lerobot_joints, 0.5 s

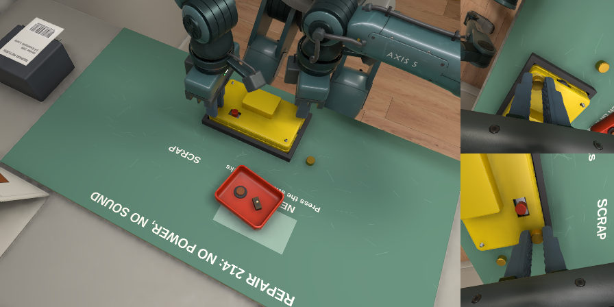R joints 122 18 -131 109 -66 56 161, 406 -77 61, 0 0 -100, 100 2 0, 15. L joints 86 31 -89 124 86 -91 -160, 333 71 60, 0 0 -100, 95 30 0, 14. Torso joints 328. Base. Camera 756 134 617, -43 -22 -88, -46 89 0
{"right_j1.pos": 122.2, "right_j2.pos": 18.1, "right_j3.pos": -130.5, "right_j4.pos": 109.0, "right_j5.pos": -65.6, "right_j6.pos": 55.6, "right_j7.pos": 160.8, "right_grip.pos": 14, "left_j1.pos": 86.2, "left_j2.pos": 31.1, "left_j3.pos": -89.2, "left_j4.pos": 123.7, "left_j5.pos": 86.4, "left_j6.pos": -90.8, "left_j7.pos": -159.9, "left_grip.pos": 13, "t1.pos": 327.6, "forward.pos": 0.0, "left.pos": 0.0, "turn_left.pos": 0.0}

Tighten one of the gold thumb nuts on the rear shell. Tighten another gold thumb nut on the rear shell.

{"right_j1.pos": 119.3, "right_j2.pos": 20.5, "right_j3.pos": -126.8, "right_j4.pos": 109.0, "right_j5.pos": -69.1, "right_j6.pos": 59.1, "right_j7.pos": 132.0, "right_grip.pos": 27, "left_j1.pos": 86.7, "left_j2.pos": 31.0, "left_j3.pos": -89.5, "left_j4.pos": 123.7, "left_j5.pos": 86.7, "left_j6.pos": -90.6, "left_j7.pos": -129.2, "left_grip.pos": 27, "t1.pos": 326.9, "forward.pos": -0.2, "left.pos": -0.1, "turn_left.pos": 0.0}
